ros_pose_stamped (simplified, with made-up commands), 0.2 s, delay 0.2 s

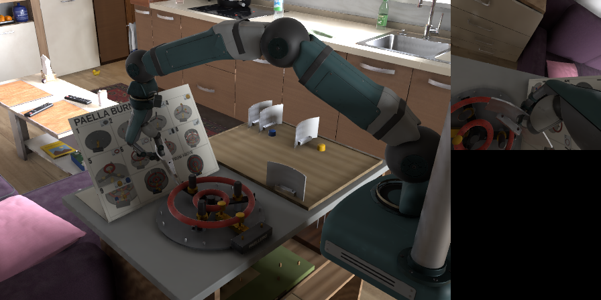R 619 226 200, -29 -49 -82, 46 68 -57, 0, tips 16 39 123, 22 53 124, 4 53 123. Base. Camera -238 819 751, 63 -62 -46, -70 -72 1
pose: {position: {x: 0.6194, y: 0.2258, z: 0.2004}, orientation: {x: -0.275, y: -0.915, z: 0.288, w: 0.070}}
gripper: {position: 0.0000}
thumb: {thumb_x: 0.0157, thumb_y: 0.0390, thumb_z: 0.1228}
index: {index_x: 0.0216, index_y: 0.0527, index_z: 0.1244}
middle: {middle_x: 0.0039, middle_y: 0.0533, middle_z: 0.1234}
base: {forward: 0.0000, left: 0.0000, turn_left: 0.000}

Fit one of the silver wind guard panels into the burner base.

pose: {position: {x: 0.6280, y: 0.2872, z: 0.1574}, orientation: {x: -0.305, y: -0.907, z: 0.280, w: 0.079}}
thumb: {thumb_x: 0.0166, thumb_y: 0.0487, thumb_z: 0.1188}
index: {index_x: 0.0209, index_y: 0.0467, index_z: 0.1221}
middle: {middle_x: 0.0042, middle_y: 0.0496, middle_z: 0.1216}
base: {forward: 0.0000, left: 0.0000, turn_left: -0.001}
